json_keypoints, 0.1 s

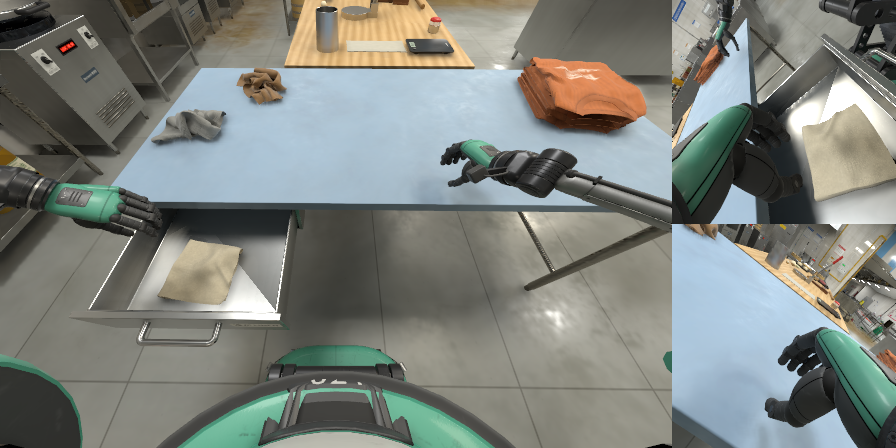R 576 -296 853, 33 13 -93, 93 13 35, 45, tips 15 17 124, 21 77 125, 4 77 126, -13 77 122, -28 79 109. L 398 430 846, 12 -11 -99, -2 99 -12, 44, tips 15 -17 125, 21 -76 126, 4 -76 126, -12 -77 122, -27 -79 110. Base. Head 0 48. Camera 139 0 1264, 55 0 -83, 0 -100 0
{"right": {"points": [536.4, -311.8, 965.7, 545.5, -300.0, 842.2, 606.3, -291.7, 864.8], "thumb": [15.2, 16.7, 124.3], "index": [21.2, 77.0, 125.2], "middle": [3.7, 77.2, 125.6], "ring": [-12.8, 76.9, 121.5], "little": [-27.8, 79.2, 109.2]}, "left": {"points": [383.3, 443.8, 964.5, 397.3, 462.0, 842.4, 398.6, 398.4, 849.9], "thumb": [14.8, -17.2, 124.5], "index": [21.2, -76.1, 125.7], "middle": [3.8, -76.3, 125.5], "ring": [-12.4, -76.6, 121.7], "little": [-27.4, -78.9, 109.6]}, "base": [0.0, 0.0, 0.000], "head": [0.000, 0.838]}

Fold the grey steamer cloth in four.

{"right": {"points": [536.5, -311.7, 965.7, 545.4, -300.0, 842.1, 606.5, -291.6, 864.8], "thumb": [15.5, 17.0, 124.3], "index": [21.2, 76.5, 125.2], "middle": [3.7, 76.6, 125.5], "ring": [-12.7, 76.4, 121.5], "little": [-27.4, 78.8, 109.2]}, "left": {"points": [390.3, 446.2, 974.9, 400.8, 461.1, 852.1, 407.4, 398.9, 861.4], "thumb": [14.8, -17.9, 124.5], "index": [21.2, -75.8, 125.7], "middle": [3.8, -76.2, 125.6], "ring": [-12.4, -76.3, 121.7], "little": [-27.4, -78.7, 109.6]}, "base": [0.0, 0.1, 0.000]}
